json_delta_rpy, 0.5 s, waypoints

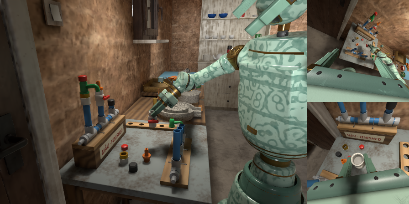R 555 -172 923, 74 1 -67, 1 -100 0, 35. L 436 237 1285, 48 -48 -73, -32 -87 36, 110. Base. Camera 729 627 1242, -21 -93 -31, -98 22 -1

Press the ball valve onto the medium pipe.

{"right": {"position": {"x": -36.1, "y": 57.2, "z": 45.7}, "rotation": {"roll": 0.9, "pitch": -0.9, "yaw": 33.3}, "grip": 0.23}, "left": {"position": {"x": -0.1, "y": 0.0, "z": 0.0}}}
